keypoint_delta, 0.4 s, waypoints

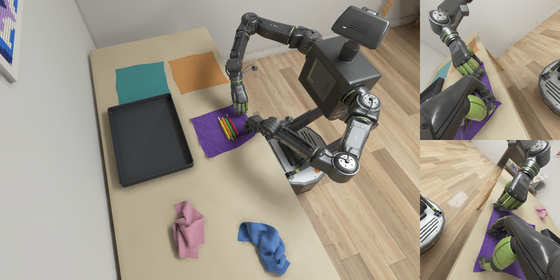R 166 1040 838, 2 100 -2, 27 -2 -96, 53, tips 15 11 124, 21 79 125, 4 79 125, -13 79 122, -28 82 110. L 225 1035 687, -2 100 2, 37 3 -93, 0, tips 16 -44 122, 21 -58 126, 5 -57 124, -12 -53 122, -28 -55 109. Base. Camera 1835, 0 85 52, 100 0 0

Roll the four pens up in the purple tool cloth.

R499504503509500472494500524t501518498i499490499m500494499r500491500l500491500 L500500499500501500500501500t501488495i500511496m500504498r500501500l500501500 B500500500
